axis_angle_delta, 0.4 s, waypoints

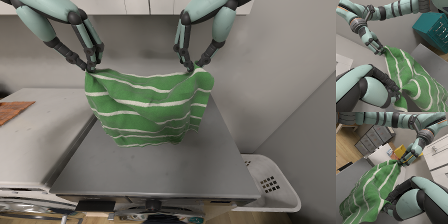R 450 -48 398, 19 0 -98, 17 98 3, 1, tips 13 34 103, 18 47 104, 3 50 105. L 449 146 398, 19 0 -98, -17 98 -3, 0, tips 13 -36 103, 17 -47 105, 3 -46 104. Base. Head 0 24. Camera 246 0 467, 75 0 -66, 0 -100 0

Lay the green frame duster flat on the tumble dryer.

right position: -1.7 -1.5 -4.5; rotation: 0.02 0.97 -0.23 2.0; gripper: 0.0; thumb: 0.0 0.3 -0.1; index: -0.1 -0.3 -0.1; middle: 0.0 -0.1 0.0
left position: -1.5 -1.3 -4.4; rotation: 0.03 0.97 -0.24 1.8; thumb: 0.1 -0.2 -0.1; index: 0.0 0.4 -0.1
base: 0.0 0.0 0.0
head: 0.1 0.0
